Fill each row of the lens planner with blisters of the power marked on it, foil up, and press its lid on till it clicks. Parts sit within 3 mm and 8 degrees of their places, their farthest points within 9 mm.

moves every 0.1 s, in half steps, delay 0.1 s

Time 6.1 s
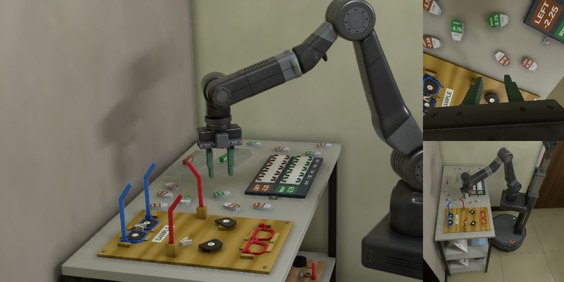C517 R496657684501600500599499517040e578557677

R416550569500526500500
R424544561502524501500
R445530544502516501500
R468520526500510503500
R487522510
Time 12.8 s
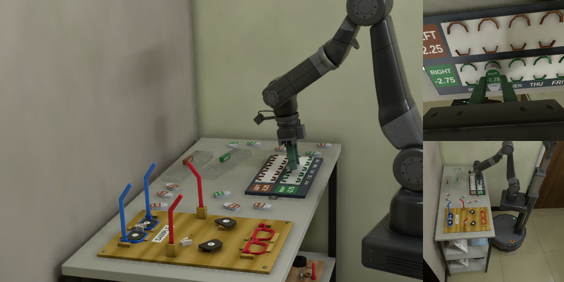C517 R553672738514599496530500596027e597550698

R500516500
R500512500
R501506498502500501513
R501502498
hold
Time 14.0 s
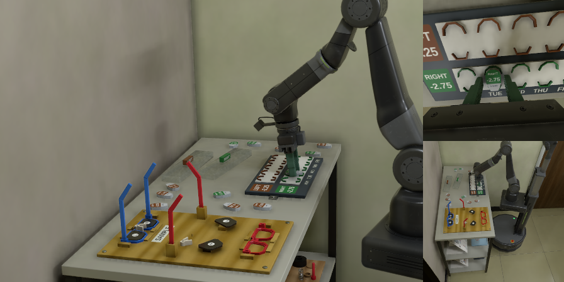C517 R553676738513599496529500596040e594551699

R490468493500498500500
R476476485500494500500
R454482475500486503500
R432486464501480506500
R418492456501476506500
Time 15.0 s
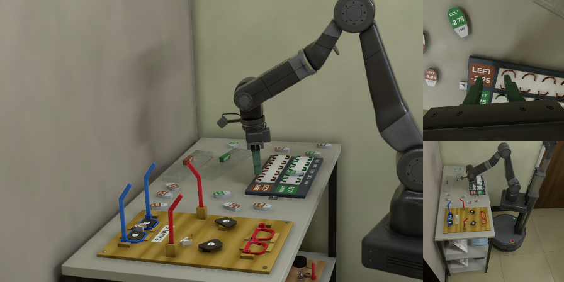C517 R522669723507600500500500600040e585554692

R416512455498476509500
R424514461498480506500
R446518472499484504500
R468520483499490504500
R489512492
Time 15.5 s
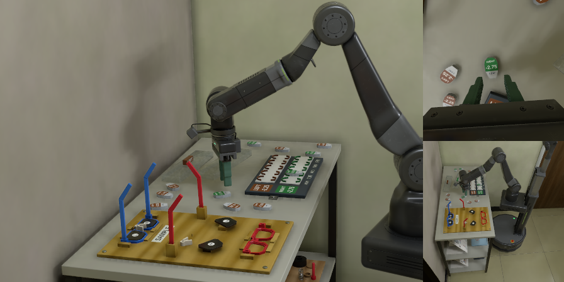C517 R500673712501600500479500598040e572561688

hold
hold
R502498501
R502500501
R502510501
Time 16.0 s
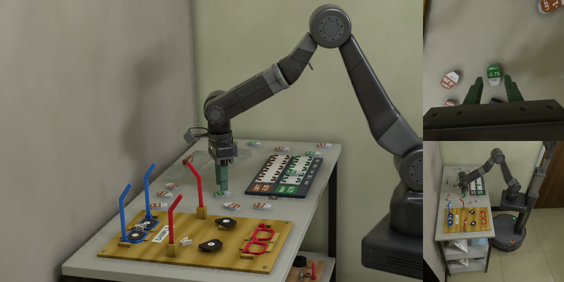C517 R499674711500600500477500597040e571562688

R503518502
R503522502
R502520501
R503516500
R503508500
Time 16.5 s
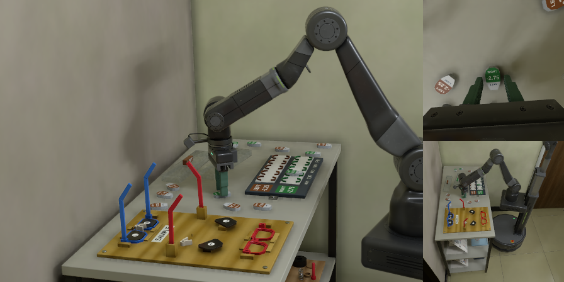C517 R498679711500600500478500597040e568563688

R503502500
hold
R502498501500500500484
R502498501
hold
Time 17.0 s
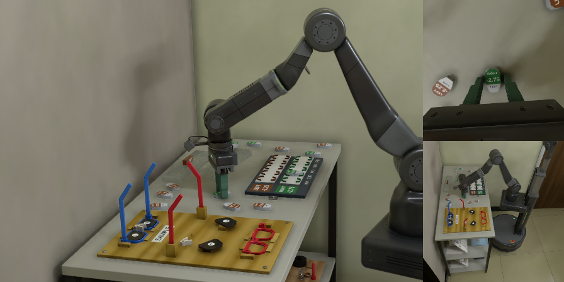C517 R499680711500600500478500597040e567564688

R503500500
hold
hold
R503484500500500500496
R504470501
R515466504499502502500
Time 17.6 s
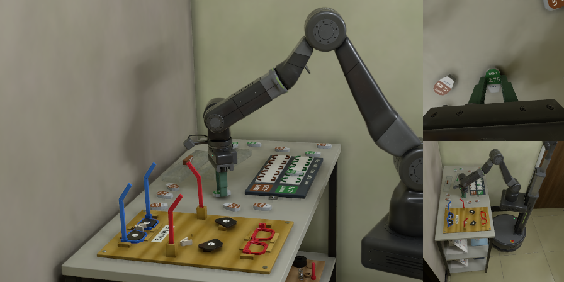C517 R499678711500600500478500597027e568563688

R530468510499508502500
R558470519500516500500
R584474525501524498500
R599478532500530500500
R606482535500532500500
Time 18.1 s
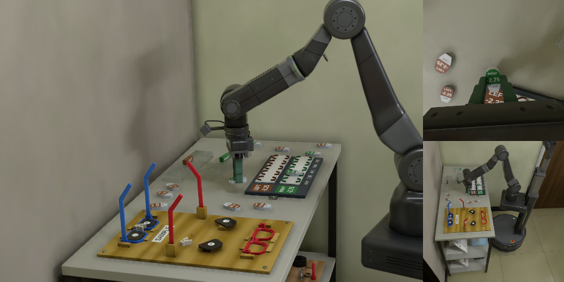C517 R513671715500600500492500600027e580556689

R611488536501532498500
R609492532501532498500
R603496530500530500500
R591502528500526500500
R566512522500520497500
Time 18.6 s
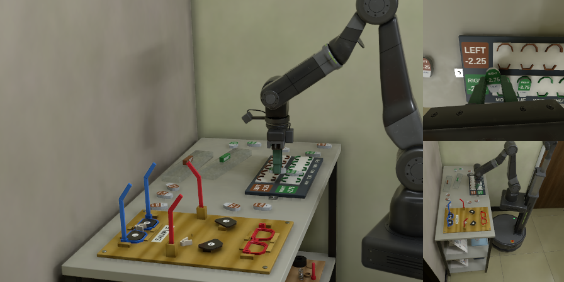C517 R541669724499600500521500598027e600549690

R539518512501512498500
R516514505
hold
hold
hold
R501508498
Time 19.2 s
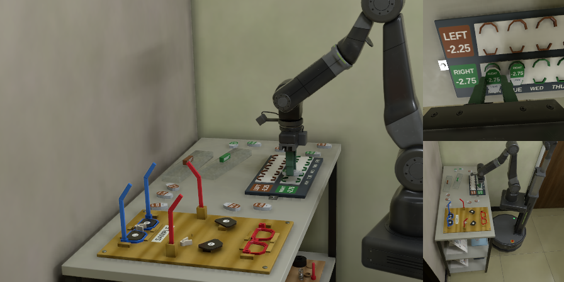C517 R549672727500600500529500596027e604548691

R501516498
R501518498
R501516498
R503512500
R502508501500502500513
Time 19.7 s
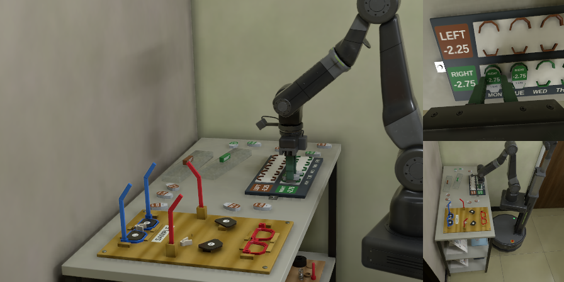C517 R549675726500600500529500596027e601548692

hold
hold
hold
hold
hold
R501486498
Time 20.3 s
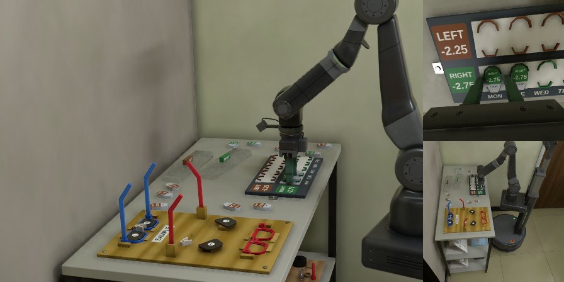C517 R549676727500600500529500596040e600549692

R500472497
R496468489
R488472476
R475480454500502500500
R465488434499504502500
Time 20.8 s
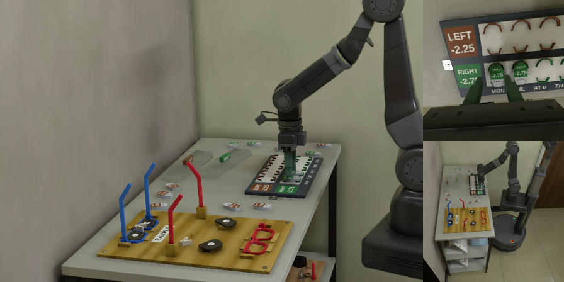C517 R548670724500600500530500596040e605547690

R457494420497506500500
R453496412498506499500
R450502410500506500500
R452506411499506502500
R455512416499506502500
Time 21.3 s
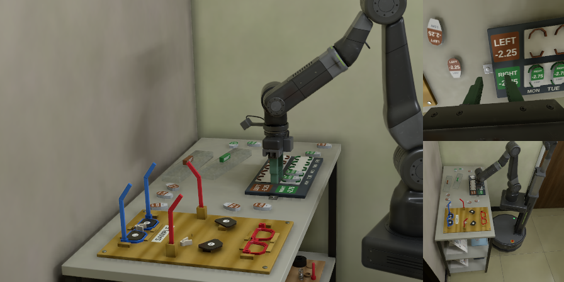C517 R535669702500600500534500594040e601548684

R461514426499506502500
R471520446
R481522468
R492516487498502499500
hold
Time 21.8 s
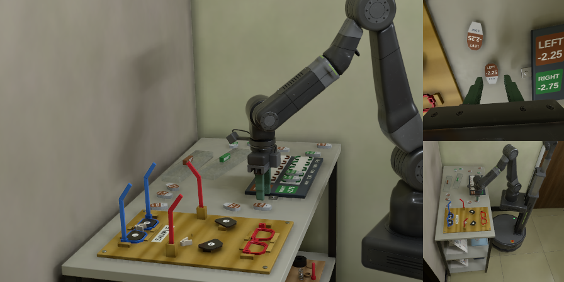C517 R526673685500600500538500593040e593551678

hold
hold
hold
hold
R503498502
hold
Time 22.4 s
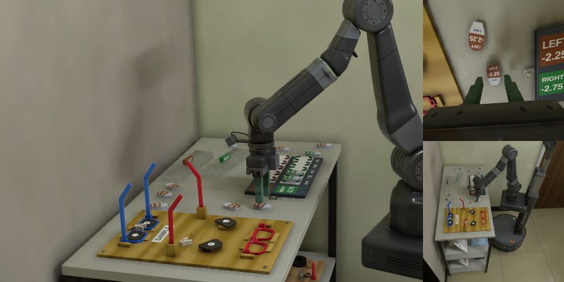C517 R526674685500600500539500592040e592551678

hold
hold
R502510501
R502520501
R500524503
R502522501
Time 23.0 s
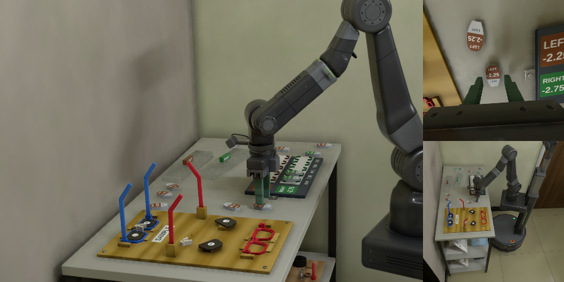C517 R526676685500600500539500592040e590552678

R502518501
R502510501
R502504501
hold
hold
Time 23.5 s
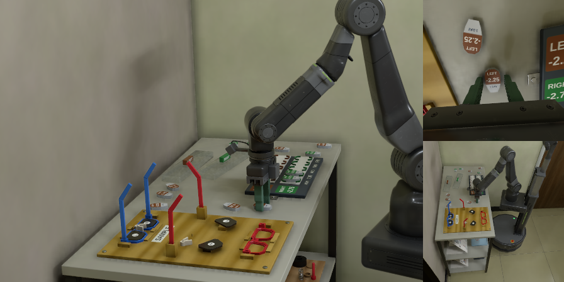C517 R526681685500600500539500592040e587553677

R502498501502500501484
hold
R503500500
hold
hold
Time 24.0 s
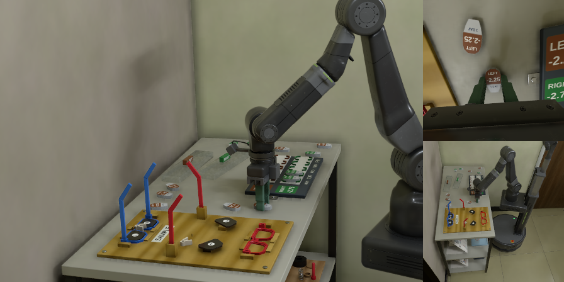C517 R526681685500600500539500592028e587553677

hold
R502500501497500500496
hold
R502500501500500500500
hold
hold
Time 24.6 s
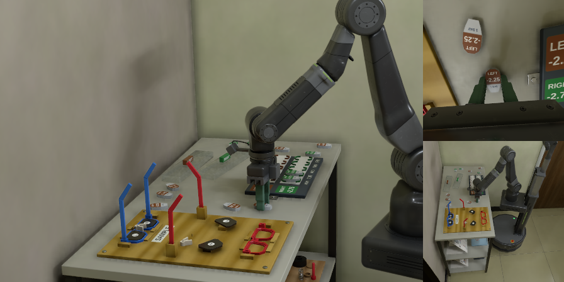C517 R526681685500600500539500592027e587553677

hold
R502486501
R502470501
R503466512
R507470528500498500500
R508474553500496500500
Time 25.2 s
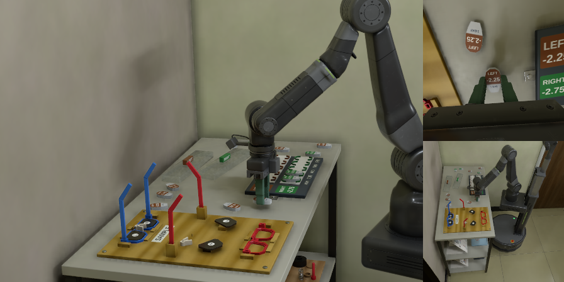C517 R526676686500600500539500592027e591552678

R509476574500496500500
R512480591500494500500
R514482598502494501500
R514488601503494500500
R514492601501494498500
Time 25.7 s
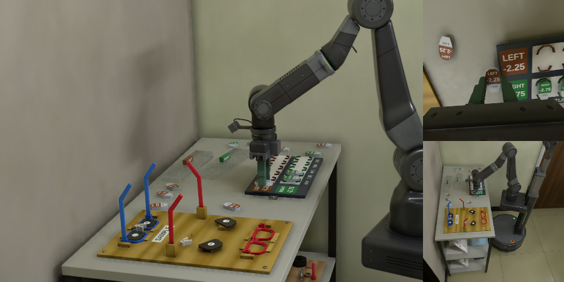C517 R528670707499600499534501594027e595550686

R512498594500494500500
R512502584502494501500
R510512560
R505516536
R504512515
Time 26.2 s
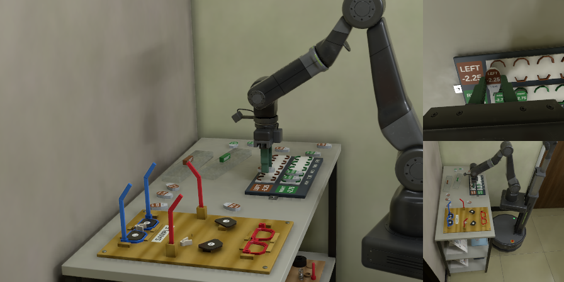C517 R532670730500600499529501596027e592551694

hold
R501500498
hold
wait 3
R502498497
hold
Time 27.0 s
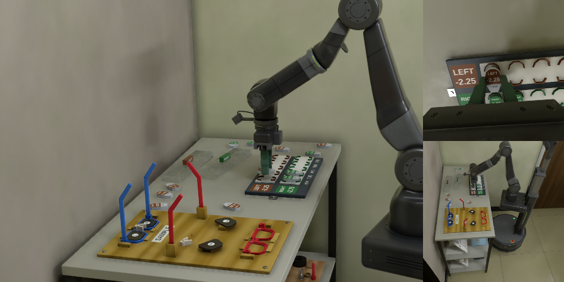C517 R532672732500600500529500596027e591552695

hold
hold
R501508498
R501516498
R501518498
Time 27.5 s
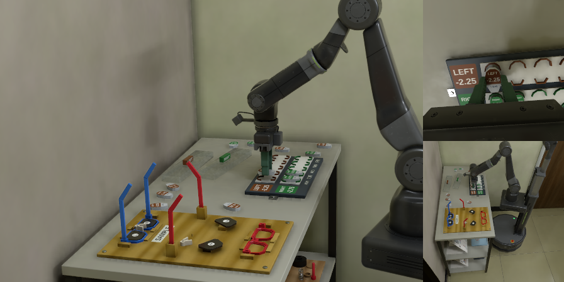C517 R532673732500600500529500596027e591552695

R503514500
R503510500
R502508501500500500513
hold
hold
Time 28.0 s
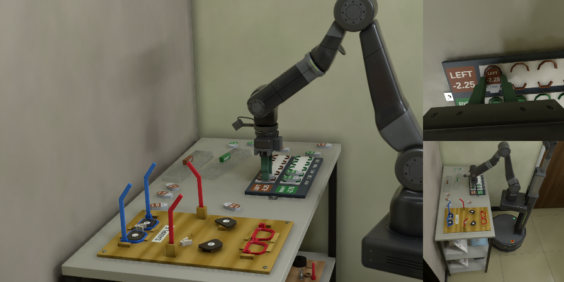C517 R532676732500600500529500596027e588553696

hold
hold
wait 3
R501484498
R500470497
R489470492500498500500
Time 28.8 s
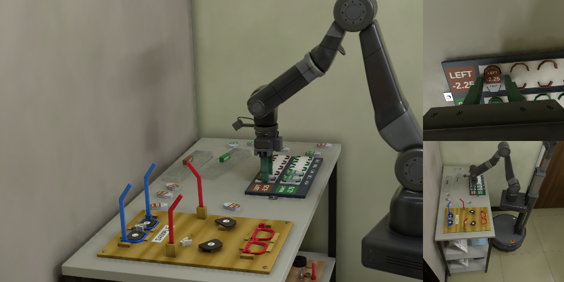C517 R532675732500600500529500596040e589553696

R472476484500494500493
R444482471500492500500
R420486457500488500500
R404490448500486500500
R395494444500484500500
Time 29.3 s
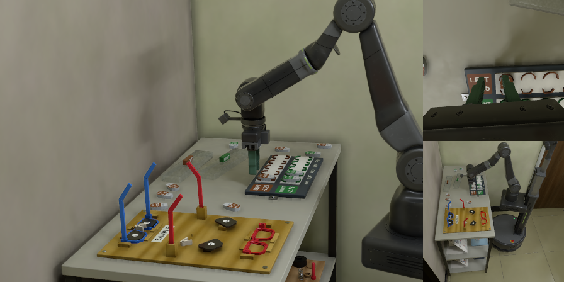C517 R520669726500600500523500597033e585554693

R392496444500484500500
R392498444499484502500
R392500444499484502500
R393502442499484502500
R392506441499484502500
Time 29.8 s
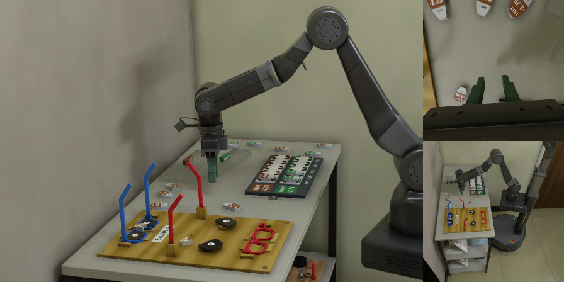C517 R490669710501600500508500600033e567564688

R393508442499484502500
R401510448500484500500
R414512455502486501500
R437516468500490503500
R463518480499494502500
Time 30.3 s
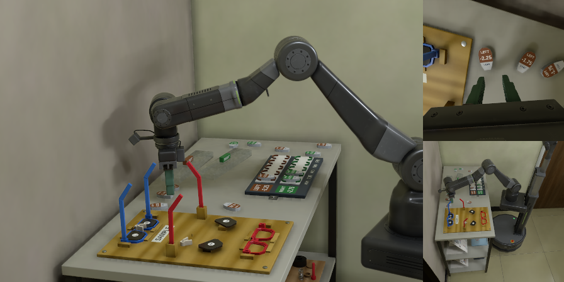C517 R461672695501600500493500600033e547581681

R486510492
R497502498
hold
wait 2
R503498502
R505496504
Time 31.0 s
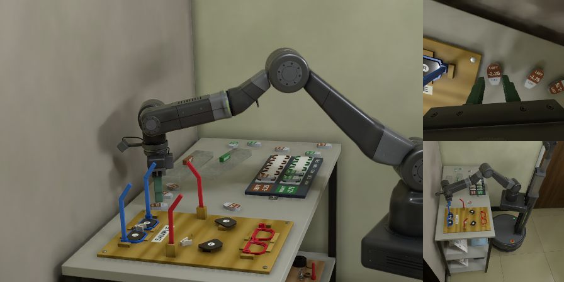C517 R456674693501600500491500600033e543586680

hold
hold
hold
R502510501
R503520502
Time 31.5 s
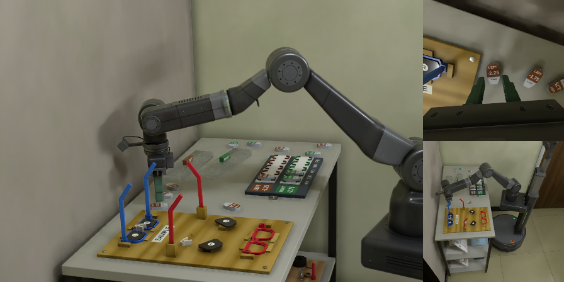C517 R456674693500600500491500600033e543586680

R503524502
R503520500
R503514500
R503508500
hold
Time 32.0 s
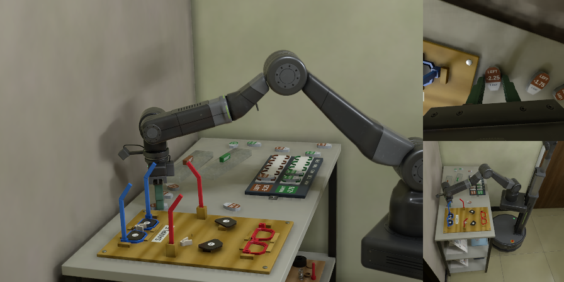C517 R456680693500600500491500600033e542588680

hold
R502498501499500502491
hold
hold
hold
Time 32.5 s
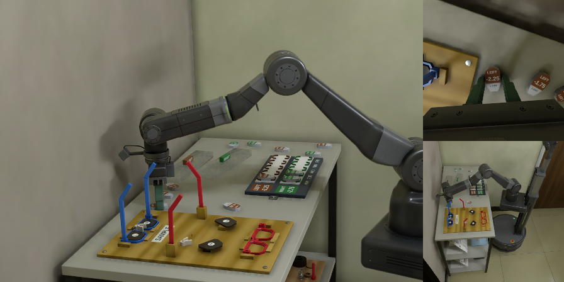C517 R456681693500600499491501600033e542588680

hold
hold
R503498500500500500496
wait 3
R503484502
R505470504
R516468509
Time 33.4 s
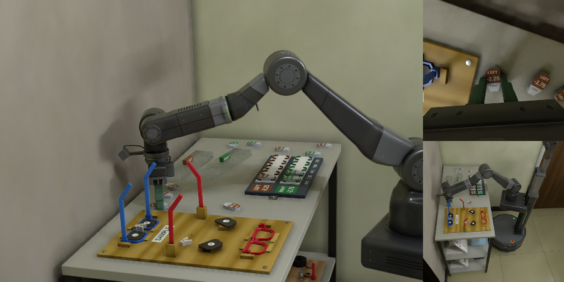C517 R456680693500600500491501600027e542588680

R530474517500504500500
R553476532500508500500
R577478548500510500500
R593480560500512500500
R600484563500514500500
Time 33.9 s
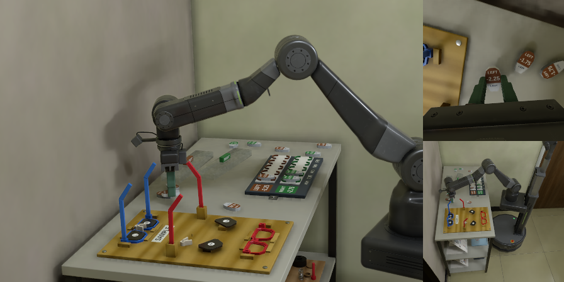C517 R467673700500600499496500600027e551577684

R602486564501514498500
R601486566501514498500
R601488566500514500500
R602492564500514500500
R602494564501514498500
